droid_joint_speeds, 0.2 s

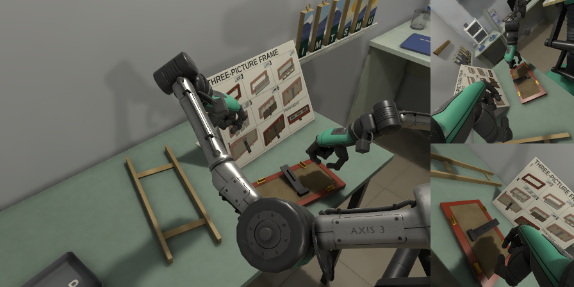R joints 0 35 -35 128 4 -74 42, 368 -111 65, 0 2 -100, 99 11 0, 5, tips 18 32 107, 18 62 107, 7 43 74, -10 41 66, -21 39 59. L joints 59 28 -38 73 86 -97 -68, 522 134 233, 1 0 -100, 18 98 0, 22, tips 16 -21 106, 17 -72 108, 7 -43 74, -10 -40 66, -22 -39 59. Torso joints 341. Base. Camera 134 622 743, 49 -58 -64, -76 -65 0

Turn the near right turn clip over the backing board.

[-0.28, -0.50, -0.22, 0.03, -1.08, -0.57, 0.83, 0.95, 0.000, 0.000, 0.000, 0.000, 0.000, 0.000, 0.000, 0.000, 0.000, 0.000, 0.000, 0.000, 0.000, 0.000, 0.000, 0.00, 0.00, 0.00, 0.00, 0.00, 0.00, 0.00, 0.77, 0.000, 0.000, 0.000, 0.000, 0.000, 0.000, 0.000, 0.000, 0.000, 0.000, 0.000, 0.000, 0.000, 0.000, 0.000, 0.000, 0.000, 0.000, 0.00]
